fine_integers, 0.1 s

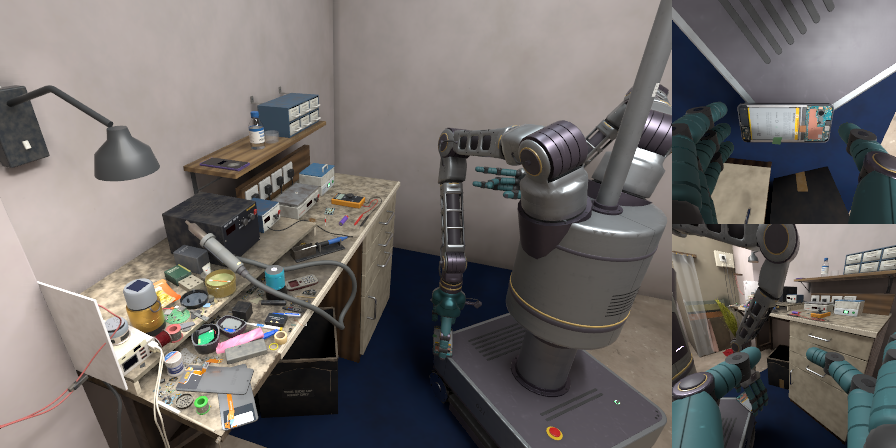R 501 -145 812, 0 100 1, 100 0 0, 74, tips 0 -53 232, 37 161 210, 0 50 235, -37 164 207. L 288 232 321, 0 0 -100, -80 60 0, 180, tips 0 106 233, 37 -102 235, 0 -102 235, -37 -103 235. Camera -701 1115 1503, 81 -34 -47, -39 -92 -1
50057,-14498,81166,-12007,-11998,-12171,7420,0,-5296,23175,3685,16109,20952,0,4953,23467,-3685,16420,20673,28782,23155,32124,13978,-28103,-31,18027,0,10646,23277,3685,-10244,23504,0,-10210,23517,-3685,-10257,23500

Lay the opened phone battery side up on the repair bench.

50043,-14504,81177,-11997,-11992,-12171,7372,0,-5251,23168,3685,16505,20567,0,5019,23502,-3685,16435,20591,28871,23198,31055,14127,-28099,55,17709,0,10467,23228,3685,-10093,23453,0,-10183,23503,-3685,-10112,23449
